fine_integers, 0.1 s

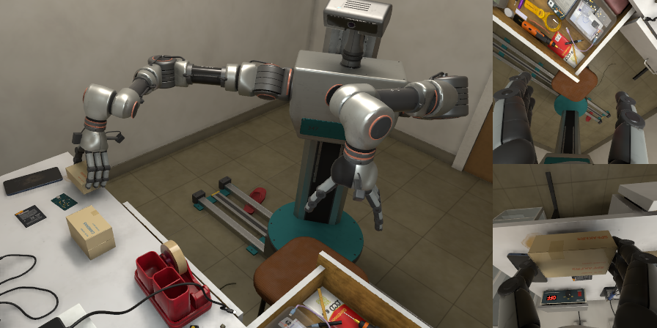R 505 -733 56, 29 -20 -94, 57 82 0, 105, tips 0 -64 145, 23 59 147, 0 59 147, -23 59 147. L 670 0 214, 0 0 -100, 0 -100 0, 126, tips 0 76 145, 23 -74 147, 0 -74 147, -23 -74 147. Base. Camera 1365 -106 804, -80 -13 -58, -20 98 5
50488,-73327,5569,8354,26707,-1466,10495,0,-6357,14544,2303,5916,14704,0,5909,14706,-2303,5902,14708,67033,21,21367,-31414,-6,3,12610,0,7572,14487,2303,-7401,14657,0,-7401,14657,-2303,-7401,14657,0,0,0

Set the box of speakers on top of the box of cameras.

51436,-72731,9196,8359,26721,-1475,9019,0,-5513,14694,2303,5340,14786,0,5333,14787,-2303,5326,14789,67033,38,21366,-31416,-5,1,12610,0,7572,14487,2303,-7401,14657,0,-7401,14657,-2303,-7401,14657,14,15,-2
